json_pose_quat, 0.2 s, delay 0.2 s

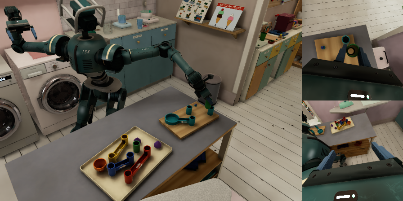R 266 -245 473, 41 73 -55, 89 -46 5, 110. L -15 816 158, -35 45 -82, 79 62 0, 35. Base. Camera 1092 899 889, -76 -32 -57, -39 92 1
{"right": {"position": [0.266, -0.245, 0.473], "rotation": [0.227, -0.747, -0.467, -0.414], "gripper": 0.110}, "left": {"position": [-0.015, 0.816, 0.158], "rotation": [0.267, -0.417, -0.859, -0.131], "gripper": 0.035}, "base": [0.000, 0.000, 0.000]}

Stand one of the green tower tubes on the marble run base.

{"right": {"position": [0.266, -0.246, 0.474]}, "left": {"position": [-0.035, 0.824, 0.164], "rotation": [0.267, -0.418, -0.858, -0.131], "gripper": 0.000}}
